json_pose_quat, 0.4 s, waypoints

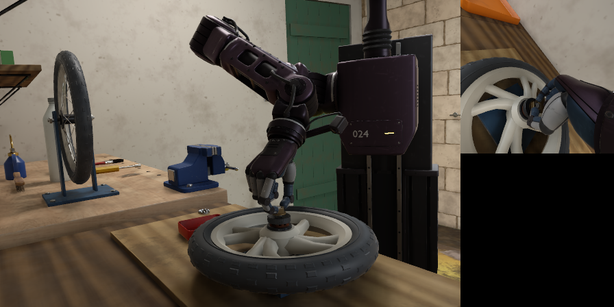R 504 -95 107, -1 0 -100, 98 -21 -1, 5, tips 15 26 90, 15 51 91, 6 36 57, -8 33 52, -17 33 46. Base. Camera 1036 119 278, -87 -48 -12, -48 88 -6
{"arm": {"position": [0.504, -0.095, 0.107], "rotation": [0.004, -0.779, -0.628, 0.005], "gripper": 0.005, "thumb": [0.015, 0.026, 0.090], "index": [0.015, 0.051, 0.091], "middle": [0.006, 0.036, 0.057], "ring": [-0.008, 0.033, 0.052], "little": [-0.017, 0.033, 0.046]}, "base": [0.000, 0.000, 0.000]}

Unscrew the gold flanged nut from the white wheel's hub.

{"arm": {"rotation": [0.001, -0.484, -0.875, 0.003], "gripper": 0.000, "thumb": [0.015, 0.033, 0.087], "index": [0.016, 0.043, 0.088], "middle": [0.006, 0.036, 0.055], "ring": [-0.008, 0.033, 0.049], "little": [-0.017, 0.034, 0.043]}}
